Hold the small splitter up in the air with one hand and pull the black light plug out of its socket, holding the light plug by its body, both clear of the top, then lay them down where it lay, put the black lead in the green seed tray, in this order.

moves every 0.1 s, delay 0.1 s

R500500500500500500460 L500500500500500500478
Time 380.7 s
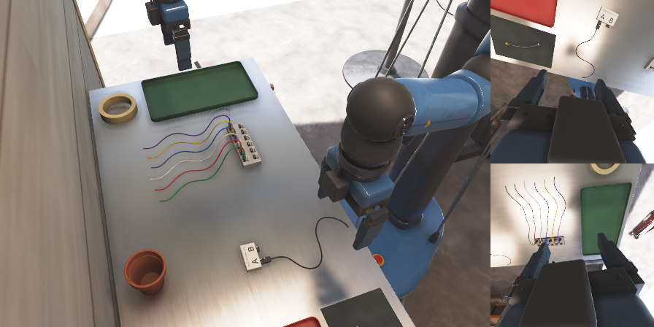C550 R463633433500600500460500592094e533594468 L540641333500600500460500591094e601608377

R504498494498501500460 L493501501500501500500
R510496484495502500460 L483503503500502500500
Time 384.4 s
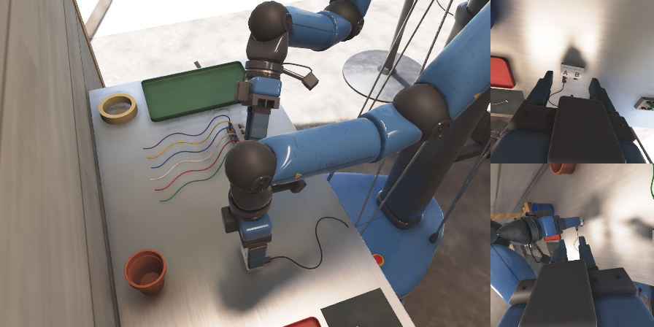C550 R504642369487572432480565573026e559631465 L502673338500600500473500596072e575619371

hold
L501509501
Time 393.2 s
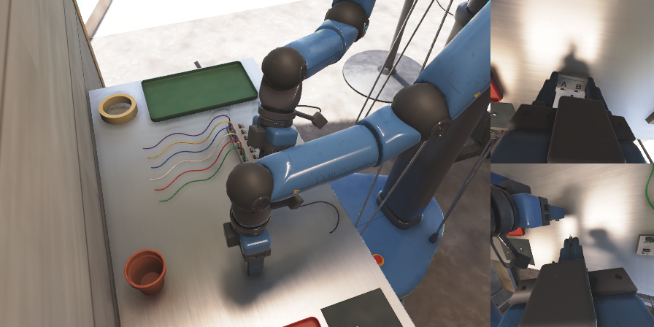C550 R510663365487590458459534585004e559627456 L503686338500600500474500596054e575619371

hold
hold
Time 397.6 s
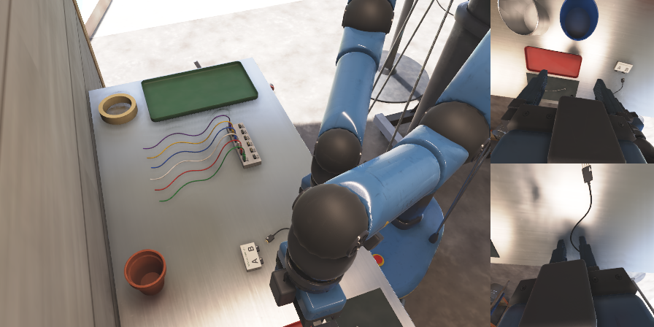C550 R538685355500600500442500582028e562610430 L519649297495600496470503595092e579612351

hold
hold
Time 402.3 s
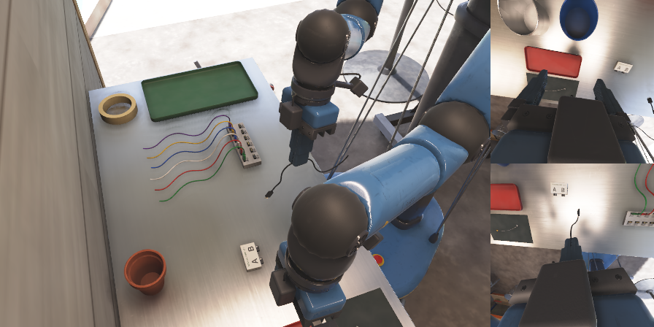C550 R524642364492598481450513586001e559618441 L519649297495600496470503595092e579612351

hold
hold
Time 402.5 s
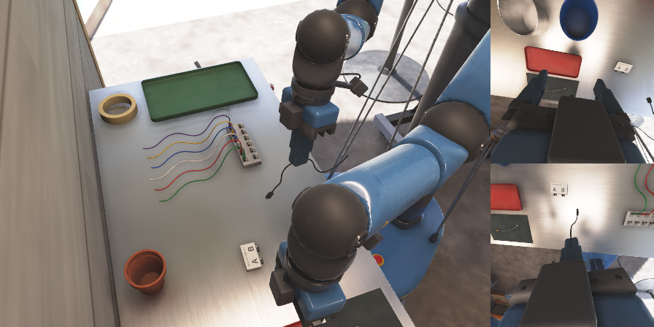C550 R524642364492598481450513586001e559618441 L519649297495600496470503595092e579612351

hold
hold
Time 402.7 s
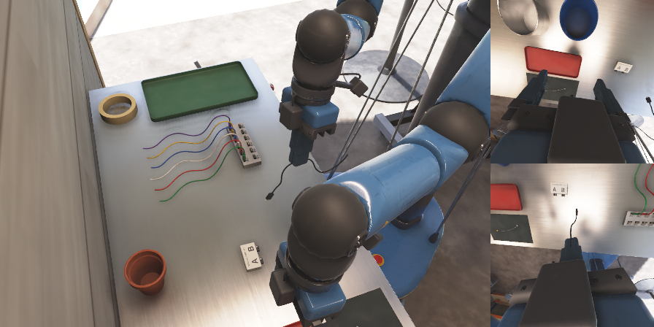C550 R524642364492598481450513586001e559618441 L519649297495600496470503595092e579612351

hold
hold
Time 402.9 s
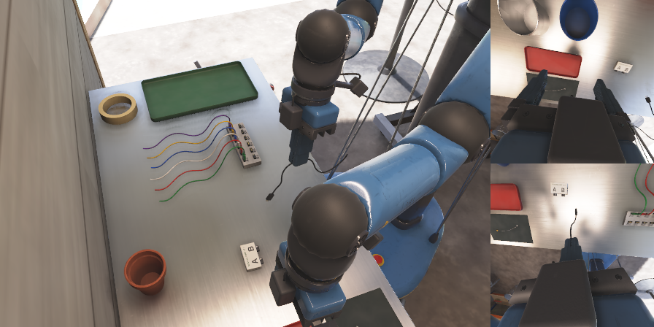C550 R524642364492598481450513586001e559618441 L519649297495600496470503595092e579612351

hold
hold
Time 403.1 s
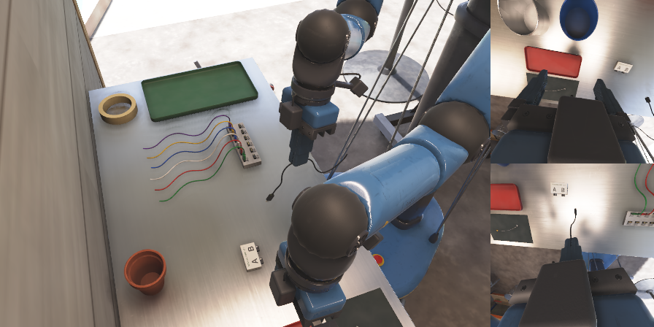C550 R524642364492598481450513586001e559618441 L519649297495600496470503595092e579612351

hold
hold
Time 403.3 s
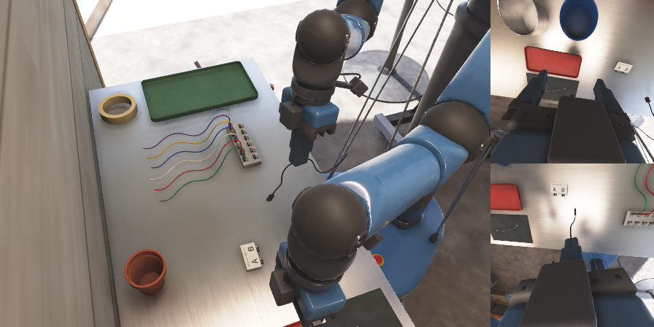C550 R524642364492598481450513586001e559618441 L519649297495600496470503595092e579612351

R495496510497501502500
R488491521494502504500
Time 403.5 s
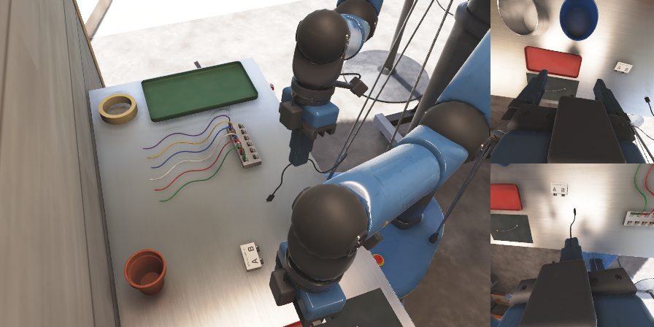C550 R524642364492598480450513585001e559618441 L519649297495600496470503595092e579612351

R482489532493503505500
R478489540494503506500
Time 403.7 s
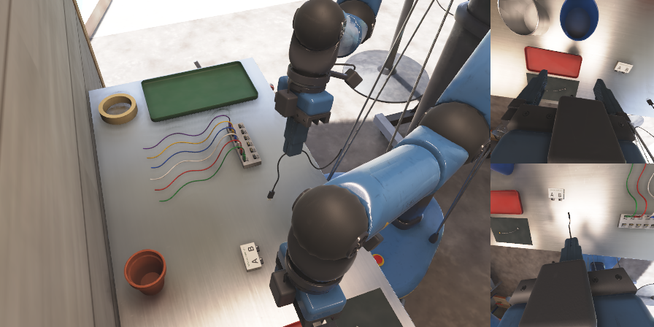C550 R521640369488596476451516586001e559621445 L519649297495600496470503595092e579612351

R475492546497503506500
R474496548500503505500
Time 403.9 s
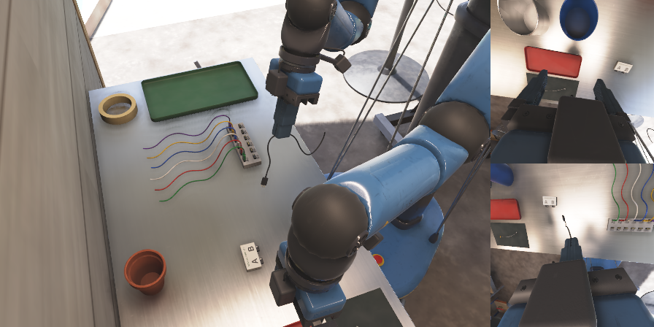C550 R516638379483594472452517586001e559625452 L519649297495600496470503595092e578612351

R473500549502503504500
R472501549503503503500
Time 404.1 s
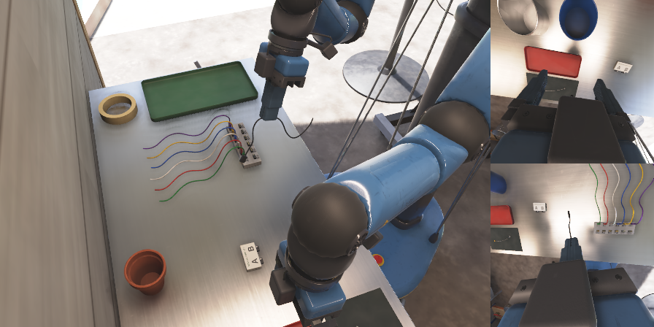C550 R510637390479594472454515587001e559628458 L519649297495600496470503595092e578612351

R472500549503503504500
R472500550503503504500
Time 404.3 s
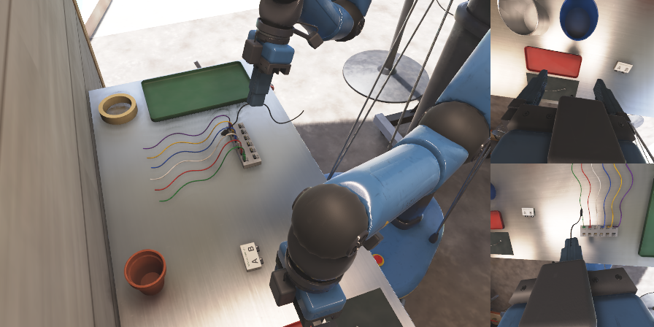C550 R504637400476594475455513588001e559630463 L519649297495600496470503595092e579612351

R473500550503503504500
R473500550503503504500
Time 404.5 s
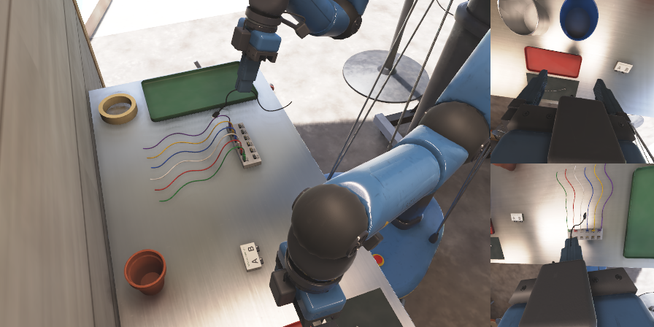C550 R497637411473593477457510590001e559631468 L519649297495600496470503595092e579612351

R472500549503504504500
R472500549503504504500
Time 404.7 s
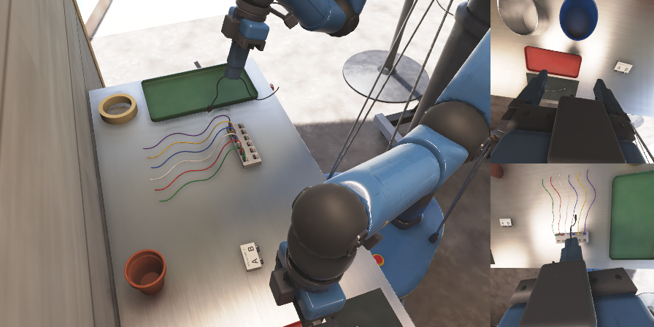C550 R492637422470593479459507591001e558632473 L519649297495600496470503595092e579612351

R472500549503503504500
R473500549503503503500
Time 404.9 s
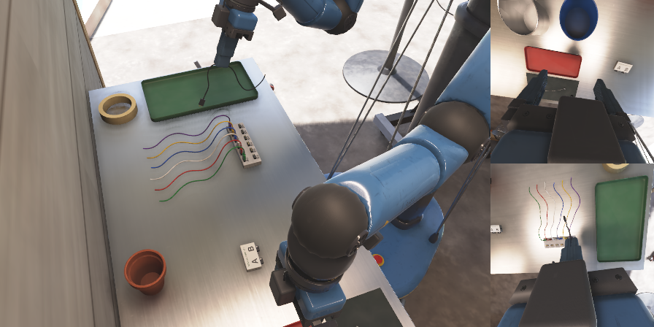C550 R485637433467592482461504592001e558633476 L519649297495600496470503595092e579612351

R473502549503503503500
R473506549503503502500
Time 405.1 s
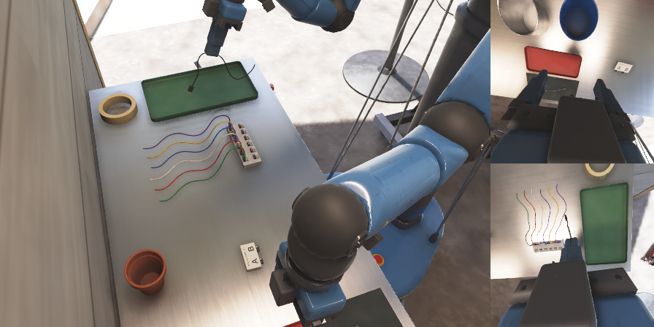C550 R479637444464592484463502593001e557633480 L519649297495600496470503595092e579612351

R475515546504503498500
R477525541505503494500
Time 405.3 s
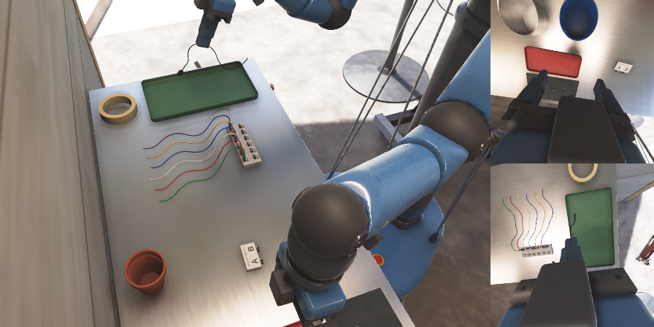C550 R474640455464592487465499594001e556633483 L519649297495600496470503595092e579612351

R480536534505503489500
R484544526506502486500
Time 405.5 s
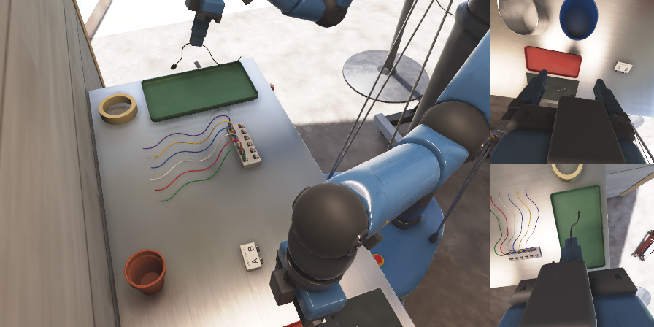C550 R469646463469595491466498594001e554633485 L519649297495600496470503595092e579612351

R489547513505501486500
R493547502504501487500
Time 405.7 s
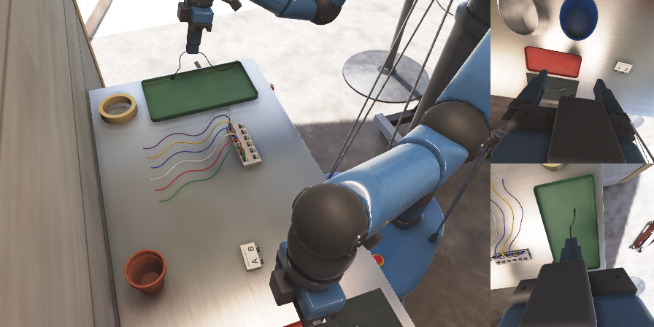C550 R466656468480598495467498594001e550631486 L519649297495600496470503595092e579612351

R496542491503500490500
R498538483502500493500
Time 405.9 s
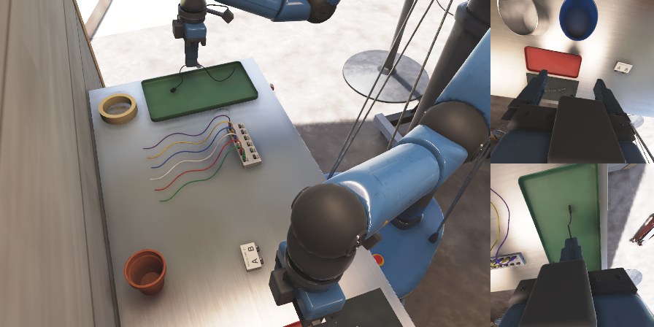C550 R464667468489599498468499595001e547630485 L518649297495600495470503595092e579612351

R499535480501500494500
R499531481501500495500
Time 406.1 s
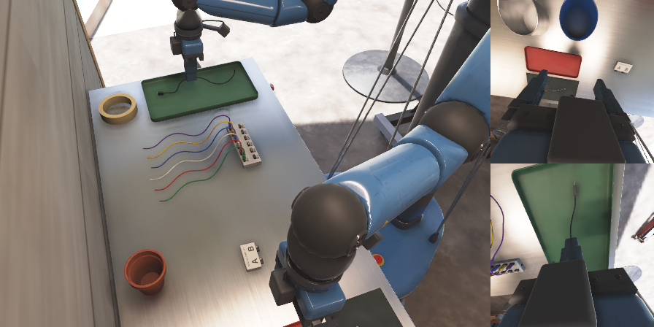C550 R464675464495600499467499595001e544629483 L519649297495600495470503595092e579612351

R500524485501500496500
R500516490
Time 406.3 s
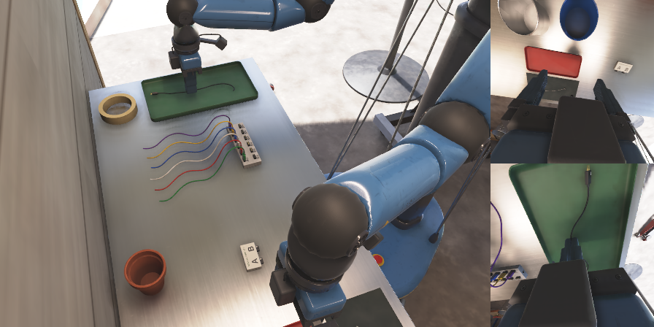C550 R464681460499600500467500595001e542628482 L519649297495600496470503595092e579612351

R500508495500500499500
hold
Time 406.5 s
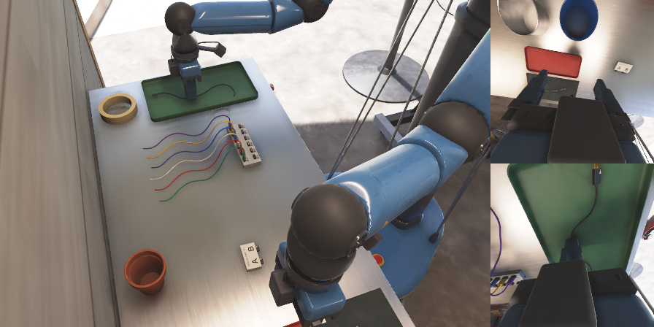C550 R464685458500600500467500595001e541627480 L518649297495600496470503595092e579612351

hold
hold
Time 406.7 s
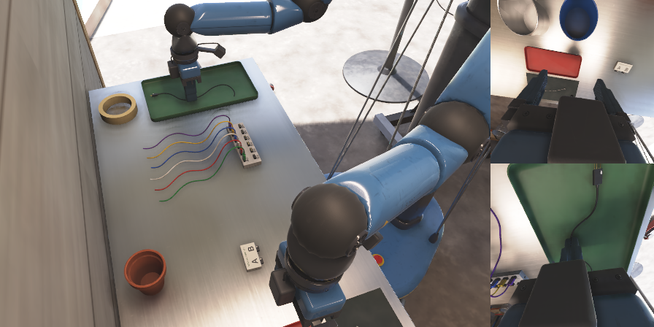C550 R464685458500600500467500595001e540626480 L519649297495600496470503595092e579612351

hold
hold
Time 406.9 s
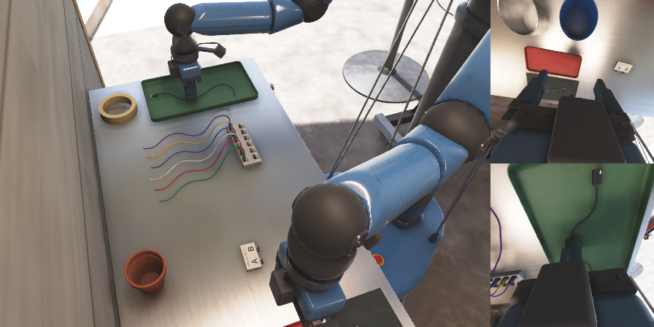C550 R464685458500600500467500595001e540627480 L519649297495600496470503595092e579612351

hold
hold
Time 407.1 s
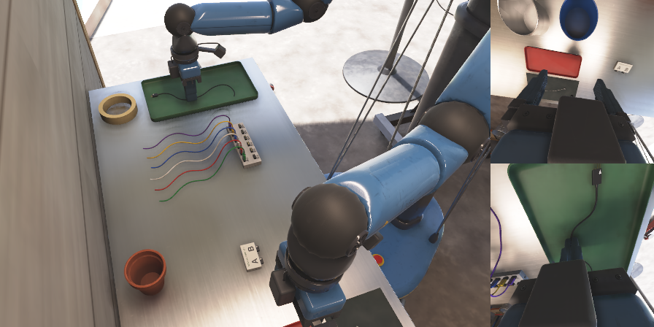C550 R464685458500600500467500595001e540627480 L519649297495600496470503595092e579612351

hold
hold
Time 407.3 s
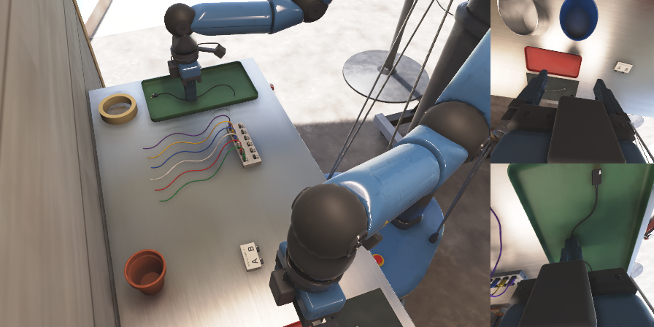C550 R464685458500600500467500595001e540627480 L519649297495600496470503595092e578612351

hold
hold
R500500500500500500519
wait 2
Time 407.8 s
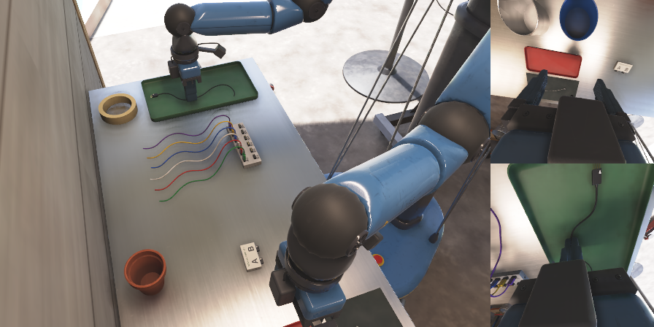C550 R464685458500600500467500595001e540627480 L519649297495600496470503595092e578612351

hold
hold
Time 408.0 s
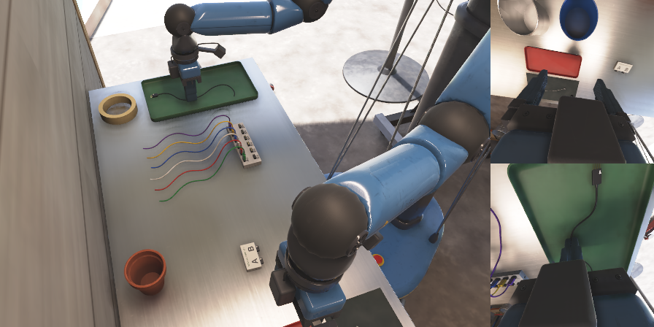C550 R464685458500600500467500595004e540627480 L519649297495600496470503595092e579612351

hold
hold
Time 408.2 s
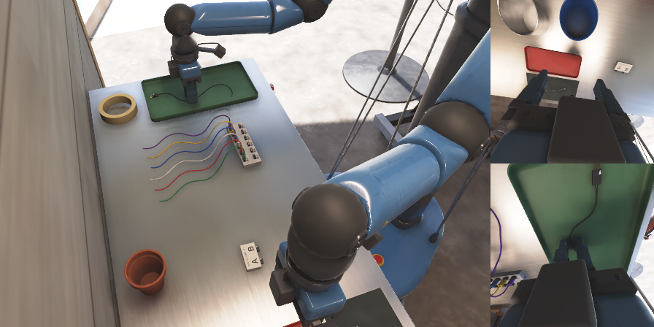C550 R464685458500600500467500595020e540627480 L519649297495600496470503595092e579612351

hold
R500494500
R501484500
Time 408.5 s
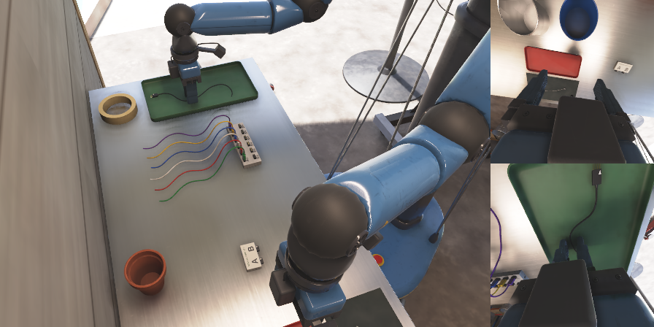C550 R464684458500600500467500595020e540627480 L519649297495600496470503595092e579612351

R502473501499500502518
R503465502498500505500
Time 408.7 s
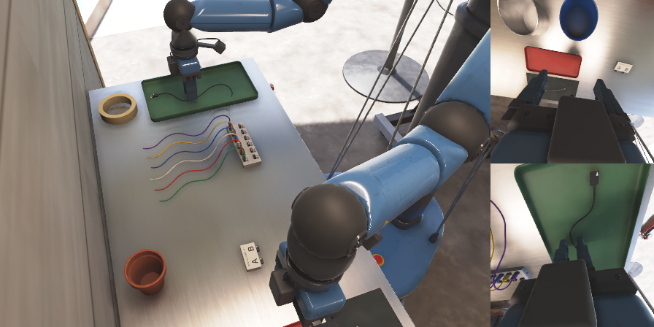C550 R464680458500600500467500595020e540627480 L519649297495600496470503595092e579612351

R505461502498500508540
R507459503497500511540
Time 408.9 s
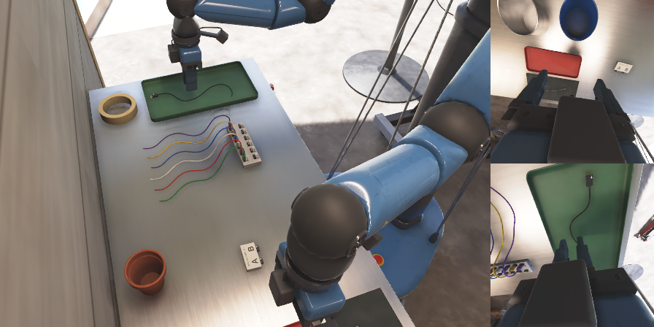C550 R464672458495600498467500595020e542628481 L518649297495600496470503595092e578612351

R507460503497500512540
R507465503497500510540
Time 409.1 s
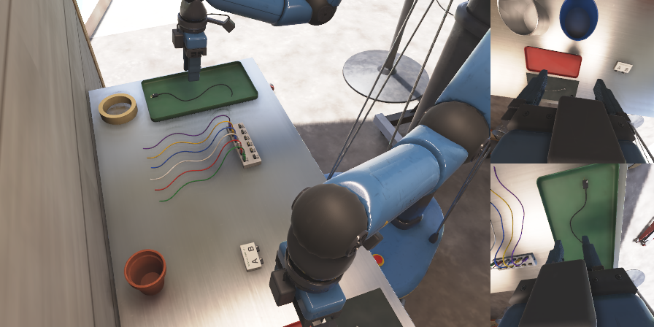C550 R466663459486599496468499595045e546630482 L519649297495600496470503595092e578612351

R506472502498500508540
R504480502498500506534
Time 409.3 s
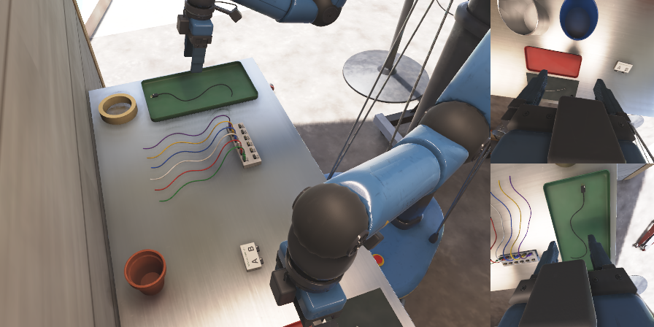C550 R467655459478597494468499595064e549631483 L519649297495600496470503595092e579612351

R502488501499500504500
R501494501
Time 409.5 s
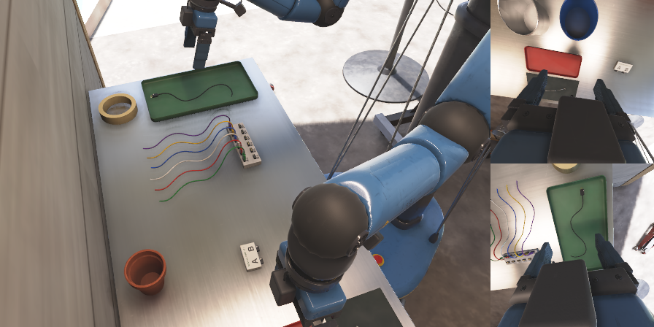C550 R468651460474596492468499595092e551632483 L519649297495600496470503595092e579612351

hold
R500500500
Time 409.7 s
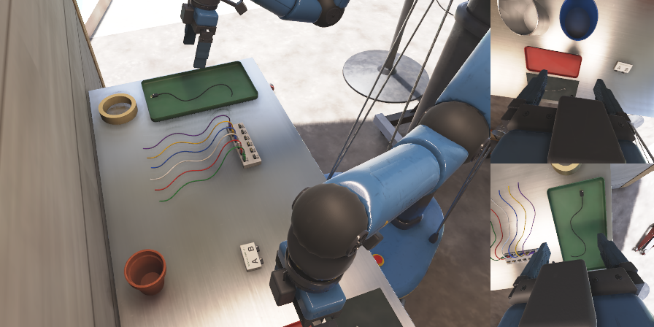C550 R468651460473596493468498595094e552632484 L519649297495600496470503595092e578612351

hold
hold
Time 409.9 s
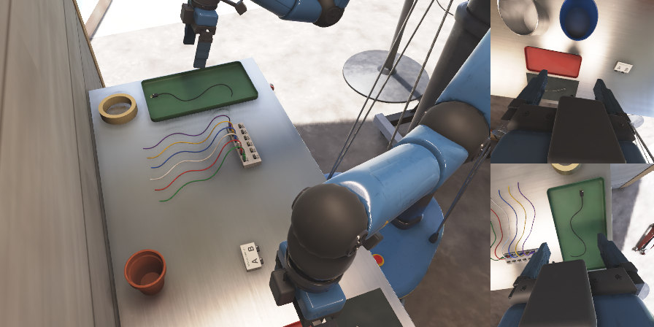C550 R468651460474596493468498595094e552632484 L519649297495600496470503595092e578612351

hold
hold
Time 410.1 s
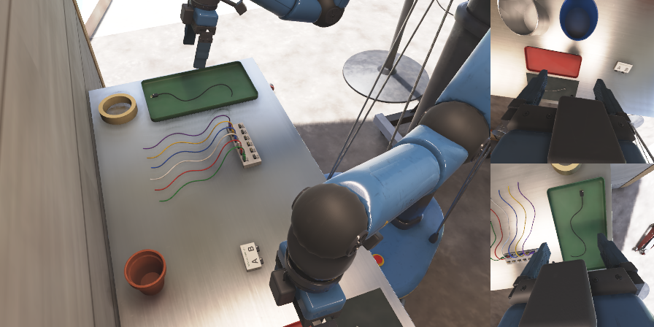C550 R468651460474596493468498595094e552632484 L519649297495600496470503595092e578612351

hold
hold
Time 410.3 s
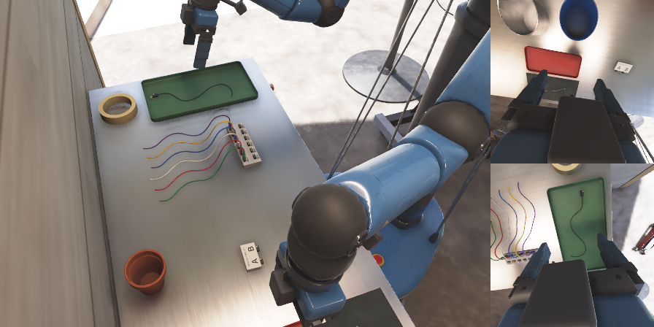C550 R468651460474596493468498595094e551632484 L519649297495600496470503595092e579612351

hold
hold
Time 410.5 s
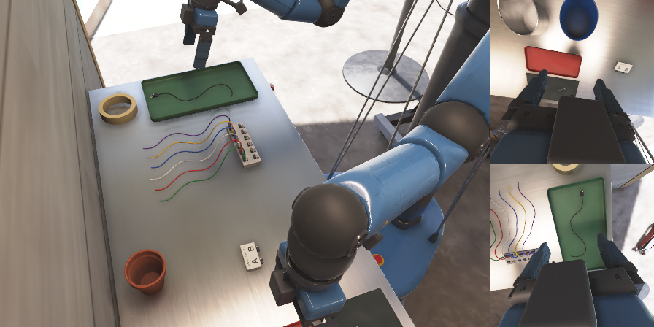C550 R468651460474596493468498595094e551632484 L519649297495600496470503595092e579612351

done
